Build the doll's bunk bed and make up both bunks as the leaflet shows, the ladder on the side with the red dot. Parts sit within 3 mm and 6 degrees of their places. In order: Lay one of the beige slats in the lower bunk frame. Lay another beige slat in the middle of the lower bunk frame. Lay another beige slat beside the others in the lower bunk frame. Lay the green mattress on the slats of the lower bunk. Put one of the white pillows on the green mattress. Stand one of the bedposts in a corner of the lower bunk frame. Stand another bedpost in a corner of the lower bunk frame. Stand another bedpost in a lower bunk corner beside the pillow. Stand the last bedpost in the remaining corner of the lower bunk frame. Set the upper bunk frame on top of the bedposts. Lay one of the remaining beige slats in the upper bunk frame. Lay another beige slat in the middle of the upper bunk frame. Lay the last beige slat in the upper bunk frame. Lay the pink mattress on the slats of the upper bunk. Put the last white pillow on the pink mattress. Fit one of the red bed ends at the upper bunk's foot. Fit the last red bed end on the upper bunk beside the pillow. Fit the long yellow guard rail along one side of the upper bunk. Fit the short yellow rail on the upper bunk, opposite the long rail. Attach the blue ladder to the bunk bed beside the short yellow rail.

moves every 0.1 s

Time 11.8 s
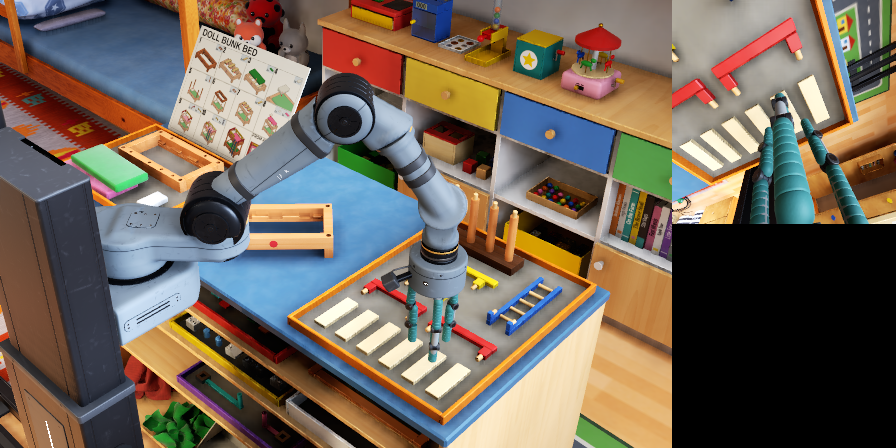C534 R544762543499600501586501448057e503646546

R524504464499518499500
R517503474499513499500
R509501486499507499500
R504500495500503499500
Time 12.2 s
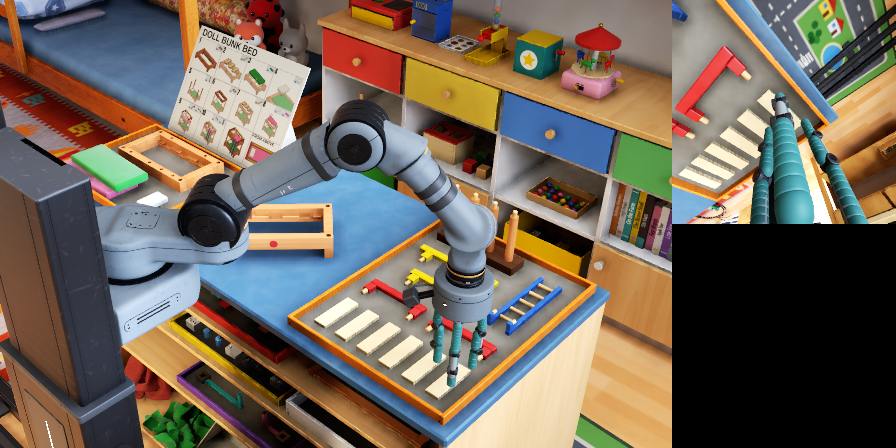C534 R551763531499600500573501432057e507652539

hold
hold
R500500500
hold
R500502500
